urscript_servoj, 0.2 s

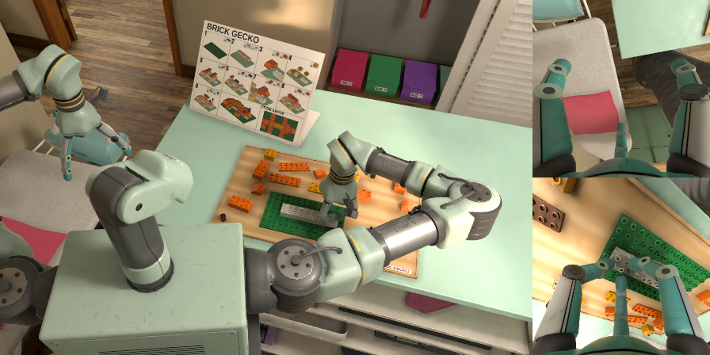R joints 94 76 -103 125 -125 98 128, 363 -379 57, 0 0 -100, 33 94 0, 24, tips 0 -20 147, 18 10 147, -17 10 147. L joints 108 45 -89 109 -116 122 -67, 450 218 235, 0 0 -100, 0 -100 0, 142, tips 0 82 147, 71 -41 147, -71 -41 147. Torso joints 372. Base. Camera -279 -141 970, 65 -6 -76, -7 -100 2
servoj([1.6419, 1.3317, -1.8005, 2.1773, -2.1767, 1.7173, 2.2362]) # right
rq_move(213) # right
set_thumb([0.000, -0.020, 0.147]) # right
set_index([0.018, 0.010, 0.147]) # right
set_middle([-0.017, 0.010, 0.147]) # right
servoj([1.8876, 0.7879, -1.5587, 1.9017, -2.0178, 2.1316, -1.1692]) # left
rq_move(0) # left
set_thumb([0.000, 0.082, 0.147]) # left
set_index([0.071, -0.041, 0.147]) # left
set_middle([-0.071, -0.041, 0.147]) # left
set_torso([0.372])
set_base([0.000, 0.000, 0.0000])

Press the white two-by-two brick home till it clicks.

servoj([1.6430, 1.3310, -1.8001, 2.1754, -2.1757, 1.7189, 2.2342]) # right
rq_move(229) # right
set_thumb([0.000, -0.015, 0.147]) # right
set_index([0.013, 0.008, 0.147]) # right
set_middle([-0.012, 0.007, 0.147]) # right
set_base([0.000, 0.000, 0.0001])
